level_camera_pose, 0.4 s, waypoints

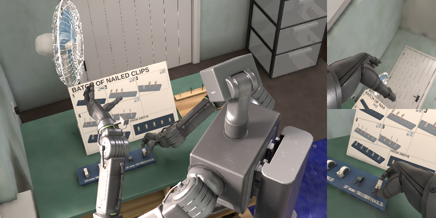R -144 1500 1209, -45 87 -18, -36 0 93, 14, tips 12 21 104, 12 58 105, 5 38 53, -9 35 47, -18 35 43. L -229 1024 1064, 25 5 97, 89 38 -25, 81, tips 13 10 103, 18 -89 104, 3 -89 105, -11 -90 102, -24 -88 86. Base. Camera 1550, -3 72 69, 100 4 0
R464875552455587482464500593014t500500500i500500500m500500500r500500500l500500500 L443756516525505597589538475081t500500500i500500500m500500500r500500500l500500500 B500500500

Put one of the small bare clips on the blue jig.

R464876552455587482464500593000t501510498i501490498l501499501
